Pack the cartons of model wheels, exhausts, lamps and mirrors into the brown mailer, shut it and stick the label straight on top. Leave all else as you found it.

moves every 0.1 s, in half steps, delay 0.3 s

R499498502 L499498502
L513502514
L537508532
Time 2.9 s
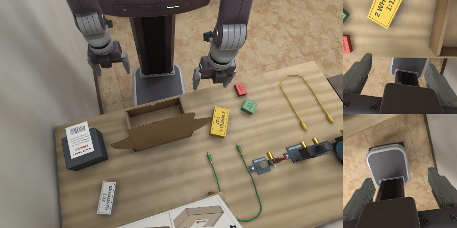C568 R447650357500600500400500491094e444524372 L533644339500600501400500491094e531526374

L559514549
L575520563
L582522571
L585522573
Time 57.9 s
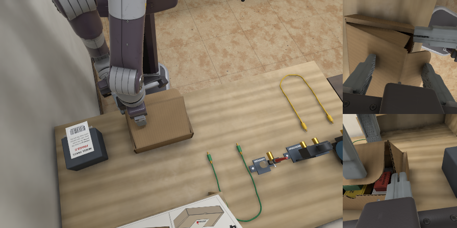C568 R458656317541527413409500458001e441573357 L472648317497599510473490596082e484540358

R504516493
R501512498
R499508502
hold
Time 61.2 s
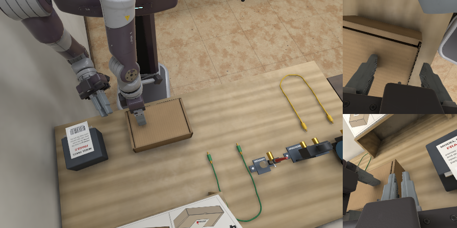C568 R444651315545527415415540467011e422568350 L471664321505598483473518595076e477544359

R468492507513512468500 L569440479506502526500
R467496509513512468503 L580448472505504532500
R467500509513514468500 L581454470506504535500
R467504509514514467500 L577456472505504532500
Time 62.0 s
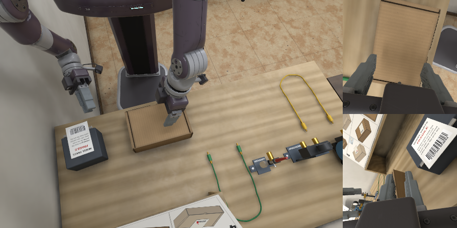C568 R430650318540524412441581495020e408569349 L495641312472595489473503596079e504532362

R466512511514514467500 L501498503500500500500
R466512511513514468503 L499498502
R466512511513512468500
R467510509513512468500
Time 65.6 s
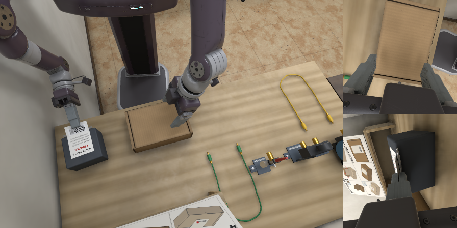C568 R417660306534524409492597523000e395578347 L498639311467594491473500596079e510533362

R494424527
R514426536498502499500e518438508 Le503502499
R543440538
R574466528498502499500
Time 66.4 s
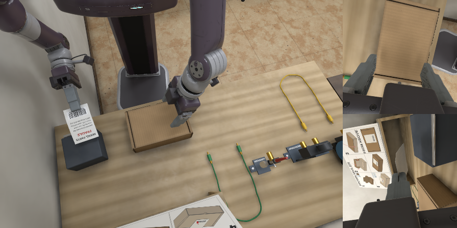C568 R427640314532525409492597524000e406559350 L498639311467594491473500596079e510533362

R603504512500504500500
R603504512500504500500
R603506509500504500500
R601506508500504500500
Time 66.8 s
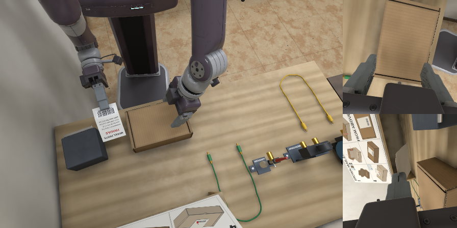C568 R449641315529524408493597523000e435560356 L498639311467594491473500596079e510533362

R596504508500504500500
R577504509
R553500507501502498500
R527500506
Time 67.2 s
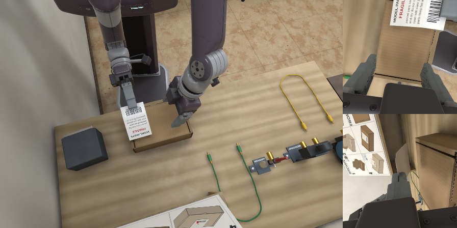C568 R471643317526524407493597523000e455560368 L499639311467594491473500596079e510533362

hold
R497498501
hold
hold
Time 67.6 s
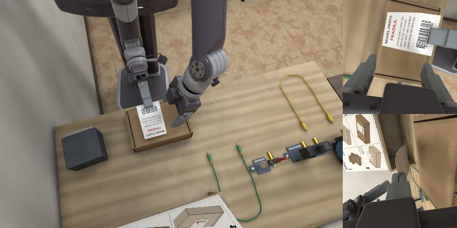C568 R481644318525524406494597523000e462561375 L499639311467594491473500596079e510533362

hold
R496498503
R495498502
hold
hold
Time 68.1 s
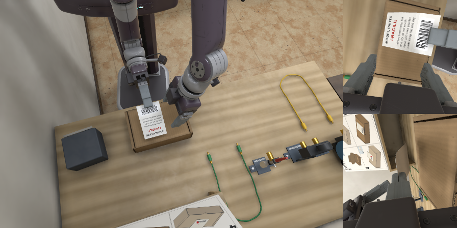C568 R480643317525524406494597523000e462560375 L499639311467594491473500596079e510533362

hold
R497522505 L482512492500500500479
R498546508 L462526481500500500460
R496556511 L446538470500502500460
R495554513 L439546466498502499466
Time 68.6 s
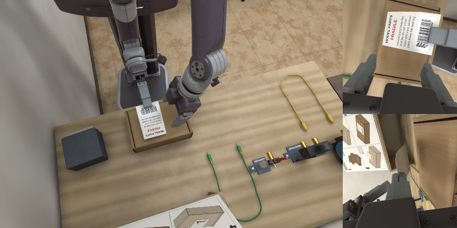C568 R480643317525524406494597523000e462560375 L499639311467594491473500596079e510533362

R496548511 L441556469
R497536510 L454556476497500501495
R498520508 L471552486
L488542493
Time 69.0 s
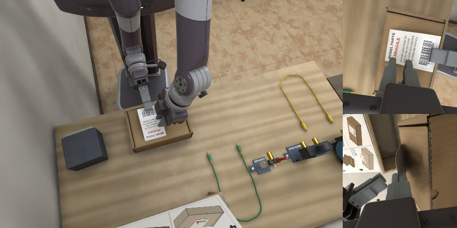C568 R480654319525524406494597523000e464571375 L489647305467594492474499597003e505540356

L496530500
L497518501
L499510502
L499510502
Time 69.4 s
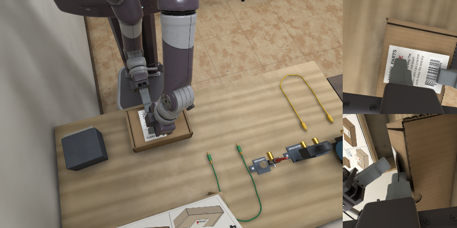C568 R479659320525524406494597523000e465577375 L483658302467594491474500597000e501550351

L499508502
hold
hold
R499496502501500498511
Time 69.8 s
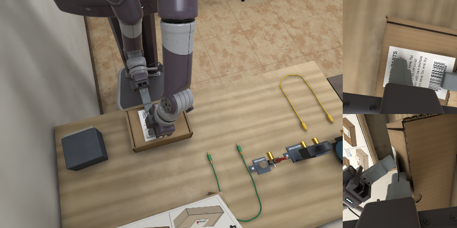C568 R479659320525524406494597523000e465576375 L483661302467594491474500597000e501553350

R497494505
R492492523500500500500
R482488536500500500504
R458478527
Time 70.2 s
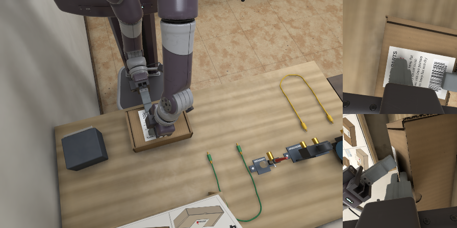C568 R479659320525524406494597523011e465576375 L483662301467594491474500597000e501553350

R432466508500500500504
R416460494e459470454 Le503504499
R410456489498502499505 L496502503
R409454486 L498492503
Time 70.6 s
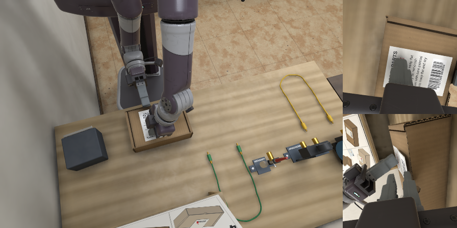C568 R475657325525525406494597524015e465574377 L483662301467594491474500597000e501553350

R409454486498500499504 L496484511
R408454488 L488482534
R415458489 L482492556
R431464491497502501500 L487502548
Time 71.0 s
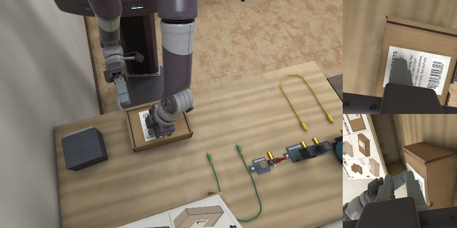C568 R458648324525525406494597524024e454567367 L483661302467594491474500597000e501552351

R453476494 L494510524
R475488495 L498514508502500501500
R492494498500500500503 L501512503
L501508503
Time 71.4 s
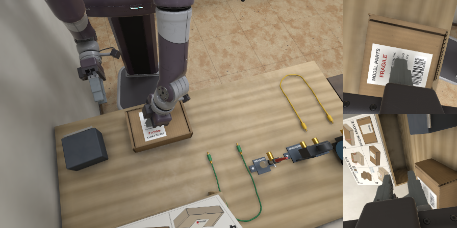C568 R441640321525525406495597524028e436560357 L480660310467594490474501596000e500547353

L500502504
L500492504
L498484512
L490484534
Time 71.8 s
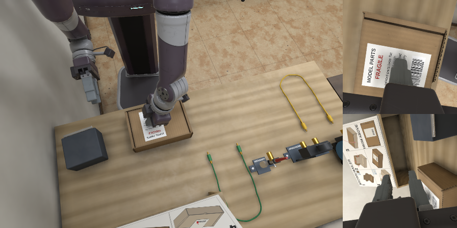C568 R438638321525525406494597524031e432558356 L480662310467594491474500596000e499548353

L484492557
L487502548
L494510524
L498514508
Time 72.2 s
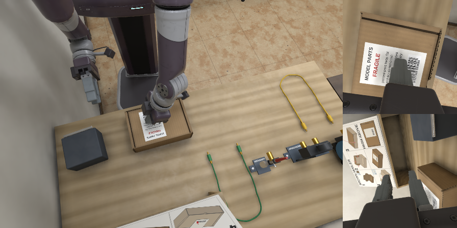C568 R438638320525525406494597524031e432558356 L479660313467594491474500596000e499545354

L499514502
hold
hold
hold
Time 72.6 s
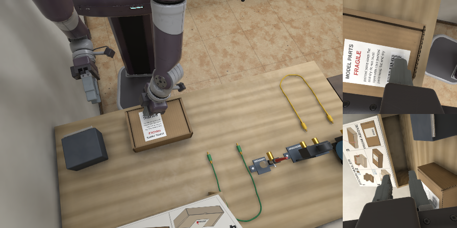C568 R438638321525525406494597524031e432558356 L477662320467594491474500596000e498545356

hold
hold
hold
R502500501
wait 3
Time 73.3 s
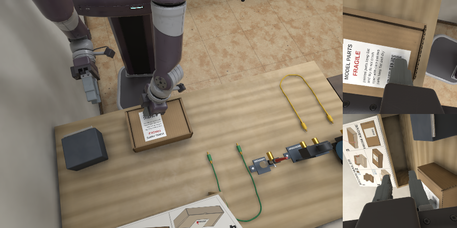C568 R438638321525525406494597524031e432559356 L478662320467594491474500596000e498545355

L501478503
L506454506500500500511
L523432508
L544428516500500500524
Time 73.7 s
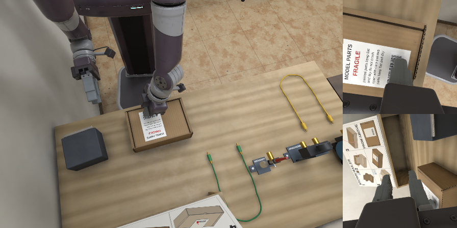C568 R438638320525525406494597524031e432559356 L478662320467594491474500596000e498545355

L564436520
L577448522500500500516
L580458524
L576462524503500499507
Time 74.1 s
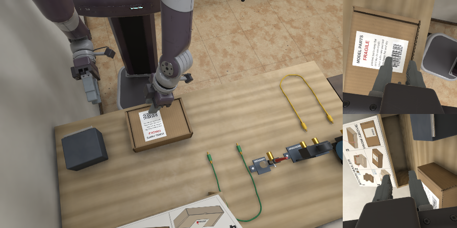C568 R438638320525525406494597524031e432559356 L484649322467594490473500596027e501535361

L561468518
L542476515
L522486510
hold
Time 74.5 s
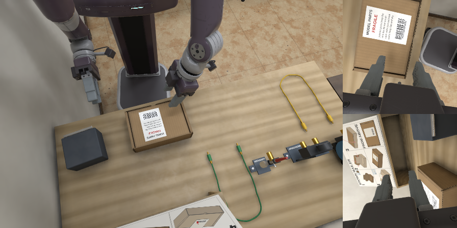C568 R438638320525525406494597524031e432559356 L500640326466594491473500596050e511528368

hold
hold
hold
L501498503
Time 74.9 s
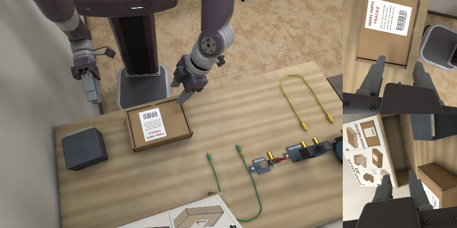C568 R438638320525525406494597524031e432559356 L504638327467594491473500596050e514526371

L503500502
L503500502
hold
hold
hold
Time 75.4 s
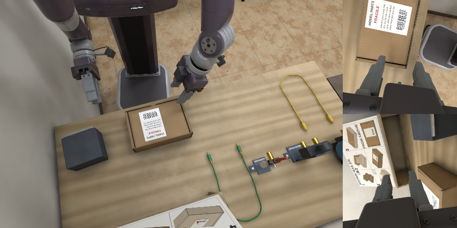C568 R438638320525525406494597524031e432559356 L504638327467594491474500596050e514526371

hold
hold
hold
hold
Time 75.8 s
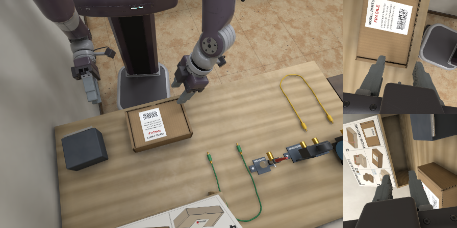C568 R438638320525525406494597524031e432559356 L505638327467594491474500596050e514526371

hold
hold
hold
hold
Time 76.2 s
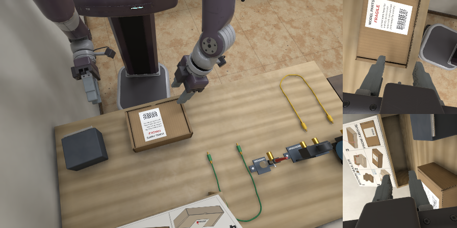C568 R438638320525525406494597524031e432559356 L505638327467594491474500596050e514526371

done
